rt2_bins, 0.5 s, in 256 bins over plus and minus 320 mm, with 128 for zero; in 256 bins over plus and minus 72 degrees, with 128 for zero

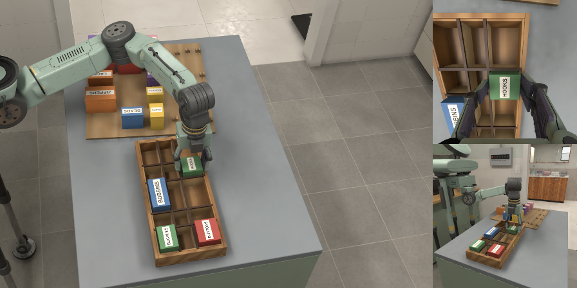R 703 -232 949, 0 0 -100, 100 -1 0, 61. Base. Camera 462 -1129 2136, 21 61 -76, 97 -23 8

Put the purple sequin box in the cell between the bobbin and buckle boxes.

0 127 138 143 128 128 139 125 128 128 128
